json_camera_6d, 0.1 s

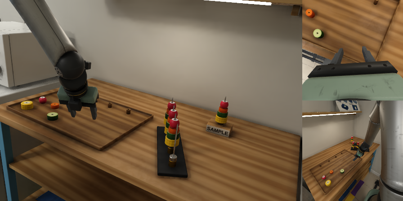R -224 46 858, -3 63 78, 99 11 -4, 60. Base. Camera 454, 8 -93 -36
{"arm": {"position": [-0.224, 0.046, 0.858], "rotation": [0.112, -0.770, 0.628, 0.993, 0.108, -0.044], "gripper": 0.060}, "base": [0.000, 0.000, 0.000]}

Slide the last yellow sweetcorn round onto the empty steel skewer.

{"arm": {"position": [-0.268, 0.030, 0.883], "rotation": [-0.009, -0.780, 0.626, 0.995, 0.058, 0.086], "gripper": 0.060}, "base": [0.000, 0.000, 0.000]}
